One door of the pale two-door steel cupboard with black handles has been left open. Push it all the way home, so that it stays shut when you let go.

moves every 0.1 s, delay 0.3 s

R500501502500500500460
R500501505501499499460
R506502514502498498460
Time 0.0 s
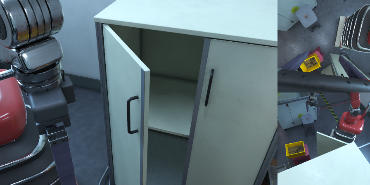C536 R466601337500600500456500590128

R510503524502497497500
R511503533504495495500
R512504543506494493460
R513505552507493491460
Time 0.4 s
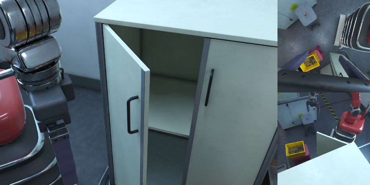C536 R467601340502600502454500589127

R515505557507492491460
R515505558508491490460
R516505558508491490460
R517505558508491490460
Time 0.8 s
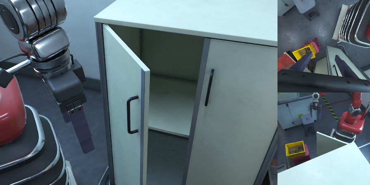C536 R472602359512599510445498584091

R519505558508491491460
R521505557509491491460
R521505553508492491460
R520505547507493491460
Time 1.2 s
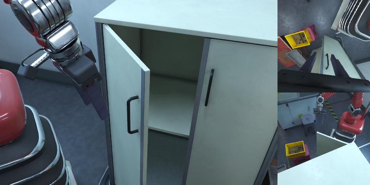C536 R479604383523594523435498576055

R518503539506494493500
R516503532505495494500
R513502525504496495500
R510502519503497497500
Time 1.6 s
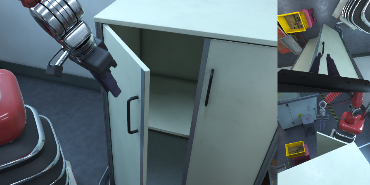C536 R487606403531588535426499568019

R506502512502498498500
R503502506
hold
hold
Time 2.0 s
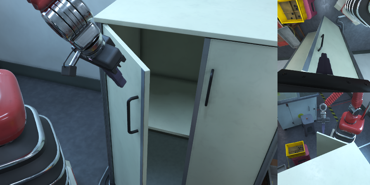C536 R492607412534584541423500563000

hold
hold
hold
R501502503
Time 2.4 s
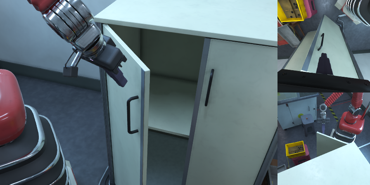C536 R492607413534584542422500563000

hold
hold
R501501502
R506501504
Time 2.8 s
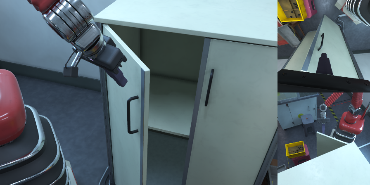C536 R493607413534584542422500563000

R512501506
R516501508
R518501510
R520501511
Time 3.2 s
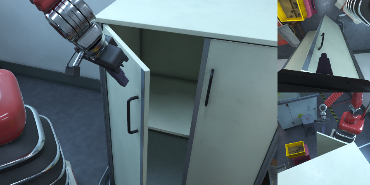C536 R494607414534584542422500563000

R522502512
R526502515
R530501518
R534501522
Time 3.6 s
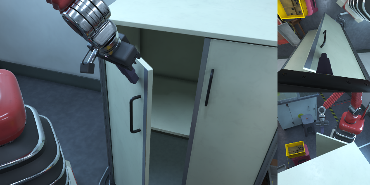C536 R502607417534584542422500563000

R536501525
R536501529
R534501531
R531501532
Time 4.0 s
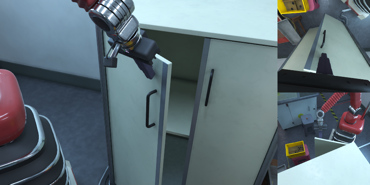C536 R515607425534584542422500563000

R528501532
R525501531
R522501530
R517501528
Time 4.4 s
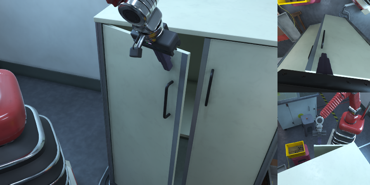C536 R529607438534584542422500563000

R514502526
R512501522
R510502520
R508501517
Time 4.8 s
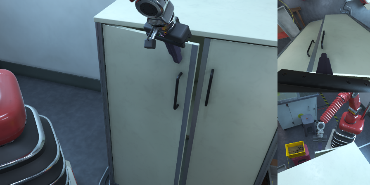C536 R538607450534584542422500563000

R507502515
R506501513
R505501512
R504501511
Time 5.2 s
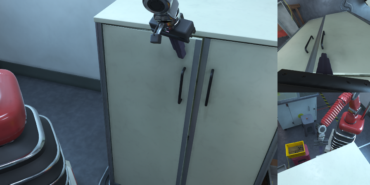C536 R542607457534584542422500563000

R503502510
R502502508
hold
R502502508501500500500
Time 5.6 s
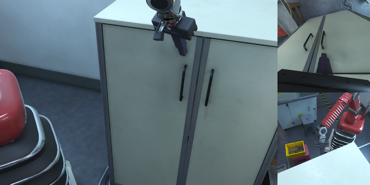C536 R543607461534584542422500563000

hold
R502502507
R500499501
R497496493502500500540
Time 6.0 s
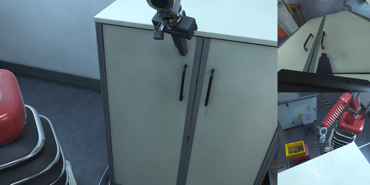C536 R543607461534585541422501563000

R492492479501500500540
R489489470500500500540
R488488467500500500540
R489489467500500500540
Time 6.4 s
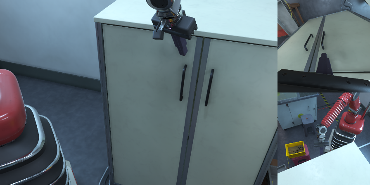C536 R542605458534584542422500563000

R490490471500500500540
R492492477500500500540
R494495484500500501540
R496497489499500500540
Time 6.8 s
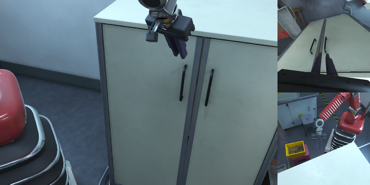C536 R538600444535584542422500563021

R498499494499500500537
hold
R500502502
hold
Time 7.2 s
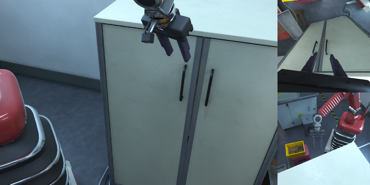C536 R535597437535584542422500563057

hold
hold
hold
hold
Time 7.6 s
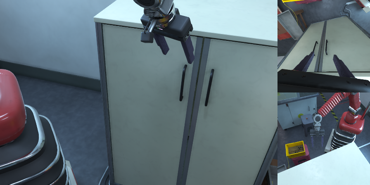C536 R535597436535584542422500563080

hold
hold
hold
hold
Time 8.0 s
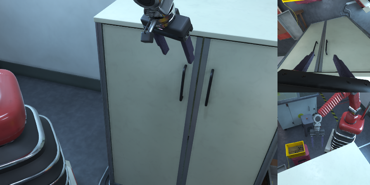C536 R535597436535584542422500563080

hold
hold
hold
hold
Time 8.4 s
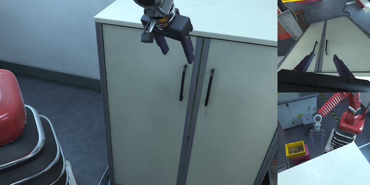C536 R535597436535584542422500563080

hold
hold
hold
hold
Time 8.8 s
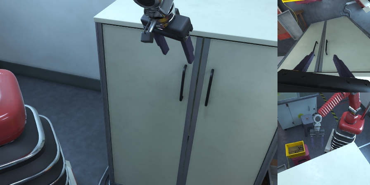C536 R535597436535584542422500563080

done
